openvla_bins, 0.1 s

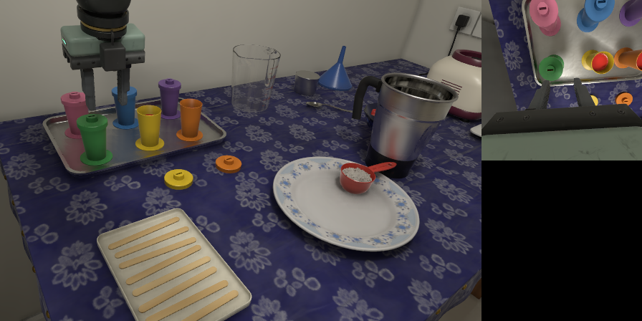R -227 -104 609, -21 74 64, 80 -24 54, 42. Base. Camera 400, 12 -83 -54

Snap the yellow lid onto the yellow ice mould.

145 133 125 128 128 128 98 128 128 128
